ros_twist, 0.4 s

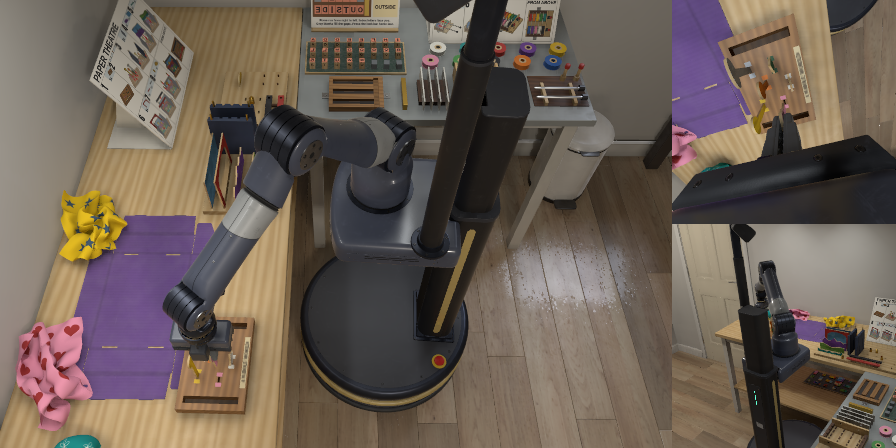R 393 451 150, 1 0 -100, -100 -5 -1, 3. Base. Camera 104 876 1293, 4 -56 -83, -100 -7 0

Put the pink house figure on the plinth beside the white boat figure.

twist: {linear: {x: 0.000, y: 0.028, z: -0.099}, angular: {x: 0.00, y: 0.00, z: 0.00}}
gripper: {position: 0.000}
cmd_vel: {linear: {x: 0.000, y: 0.000}, angular: {z: 0.000}}
